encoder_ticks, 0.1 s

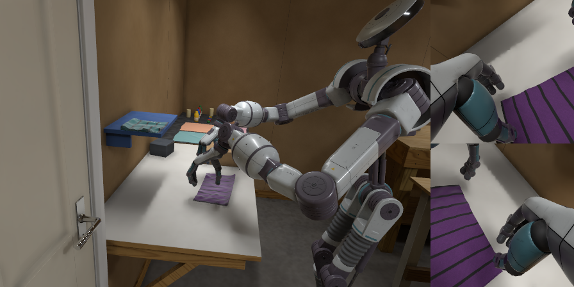R joints 56 43 -54 101 55 -68 17, 686 -147 941, -13 -1 -99, 86 50 -12, 21, tips 22 39 152, 30 79 154, 6 82 154. L joints 56 34 -57 104 32 -82 53, 686 82 928, -11 -1 -99, -99 4 11, 80, tips 21 -8 153, 30 -108 155, 6 -108 155. Torso joints 556. Base. Camera 599 1290 1509, 5 -95 -32, -99 -7 7
2689,2535,1431,3193,2676,1273,2245,21,22,39,152,30,79,154,6,82,154,2680,2435,1396,3228,2413,1119,2651,80,21,-8,153,30,-108,155,6,-108,155,556,0,0,2048

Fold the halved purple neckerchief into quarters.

2687,2543,1426,3189,2743,1305,2117,25,22,35,153,30,82,154,6,82,155,2665,2444,1390,3248,2382,1133,2662,80,22,-9,153,30,-108,155,6,-108,155,556,0,0,2048
